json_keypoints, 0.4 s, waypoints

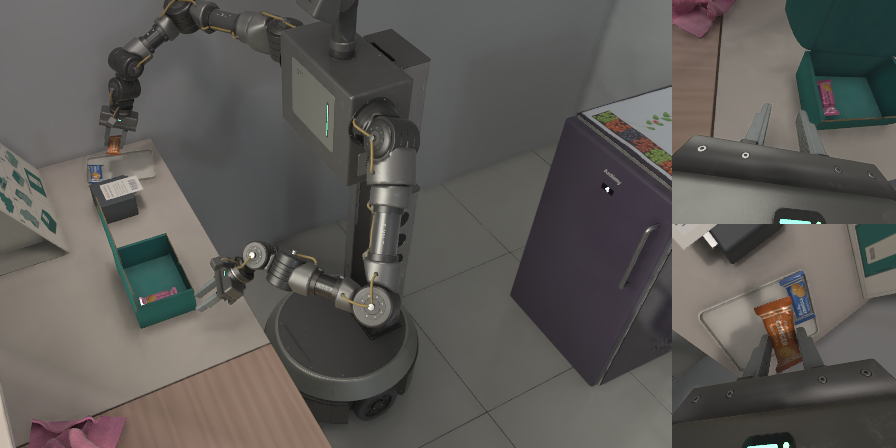R 529 -582 117, 31 -10 -95, 88 -35 32, 35. L 537 154 110, 73 -23 -64, -30 -95 0, 36. Base. Camera 854 1274 1457, -39 -61 -69, -86 51 3
{"right": {"points": [491.8, -570.6, 231.0, 504.3, -572.4, 108.5, 552.9, -591.9, 126.3]}, "left": {"points": [449.3, 181.6, 187.1, 528.8, 127.2, 110.4, 545.6, 180.2, 110.4]}, "base": [0.0, 0.0, 0.000]}

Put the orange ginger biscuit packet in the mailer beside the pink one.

{"right": {"points": [486.8, -473.1, 242.5, 509.8, -471.1, 121.7, 551.7, -499.1, 141.3]}, "left": {"points": [450.3, 181.7, 186.6, 529.7, 127.4, 109.7, 546.5, 180.4, 109.7]}}
